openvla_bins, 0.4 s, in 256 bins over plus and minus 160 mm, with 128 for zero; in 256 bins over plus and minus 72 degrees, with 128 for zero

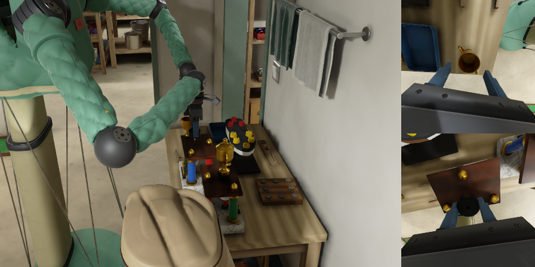R -23 -9 1622, 0 89 46, 14 46 -88, 45. L -63 -110 2015, 0 89 46, -100 -1 2, 74. Base. Camera 980, 0 -89 -46

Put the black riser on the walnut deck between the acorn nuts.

129 133 130 129 128 127 81 128 128 128 128 128 128 172 128 128 128
